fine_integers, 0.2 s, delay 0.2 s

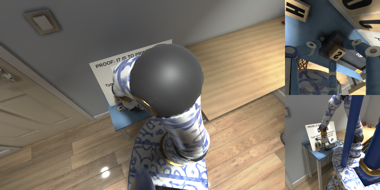R 263 233 841, 14 -14 -98, 63 -75 20, 52, tips 0 -34 147, 29 17 147, -29 17 147. Base. Head 7 63. Camera 3 159 1493, 45 5 -89, 11 -99 0
26283,23250,84083,27788,10087,1164,5151,0,-3371,14663,2885,1689,14668,-2948,1718,14678,0,0,0,1149,10964

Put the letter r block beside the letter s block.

26569,23323,88165,27808,10034,1165,5198,0,-3390,14666,2912,1717,14676,-2933,1707,14692,14,-11,0,1135,10950
